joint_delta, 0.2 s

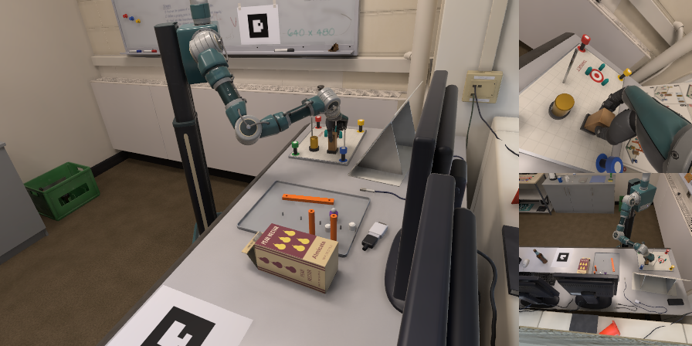R joints 20 32 -14 91 60 -76 -42, 534 -192 820, -2 0 -100, 58 82 -1, 25, tips 16 24 125, 23 64 126, 6 65 125, -10 43 56, -22 42 51. Torso joints 725. Base. Camera 174 -1490 1420, 2 87 -49, 99 -8 -10

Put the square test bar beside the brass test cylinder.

R499499499497499503498485t503518496i498488496m500494498r500500500l500500500 B500500500
